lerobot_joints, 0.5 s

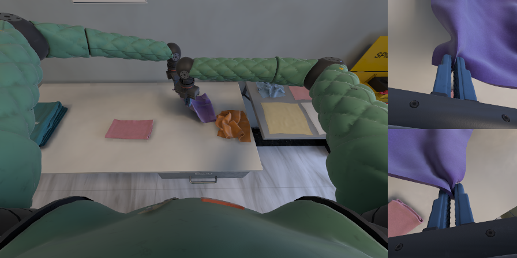R joints 78 27 -92 110 76 -86 112, 669 32 1023, 1 0 -100, -49 -87 0, 8. L joints 93 31 -112 92 91 -69 -6, 829 107 1002, 0 0 -100, -92 -40 0, 6. Torso joints 833. Base. Head 0 56. Camera 139 1 1579, 55 0 -84, 0 -100 0
{"right_j1.pos": 77.6, "right_j2.pos": 27.3, "right_j3.pos": -91.8, "right_j4.pos": 109.6, "right_j5.pos": 76.2, "right_j6.pos": -86.5, "right_j7.pos": 112.3, "right_grip.pos": 7, "left_j1.pos": 93.1, "left_j2.pos": 31.2, "left_j3.pos": -112.2, "left_j4.pos": 92.3, "left_j5.pos": 91.2, "left_j6.pos": -69.1, "left_j7.pos": -5.8, "left_grip.pos": 5, "t1.pos": 833.2, "forward.pos": 0.0, "left.pos": 0.0, "turn_left.pos": 0.0, "pan.pos": 0.0, "tilt.pos": 56.1}

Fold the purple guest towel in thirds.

{"right_j1.pos": 83.0, "right_j2.pos": 29.3, "right_j3.pos": -90.1, "right_j4.pos": 109.3, "right_j5.pos": 82.4, "right_j6.pos": -88.7, "right_j7.pos": 92.6, "right_grip.pos": 6, "left_j1.pos": 98.2, "left_j2.pos": 34.4, "left_j3.pos": -111.3, "left_j4.pos": 95.2, "left_j5.pos": 95.0, "left_j6.pos": -73.2, "left_j7.pos": 10.3, "left_grip.pos": 6, "t1.pos": 832.3, "forward.pos": 0.0, "left.pos": -0.2, "turn_left.pos": 0.0, "pan.pos": 0.0, "tilt.pos": 56.0}
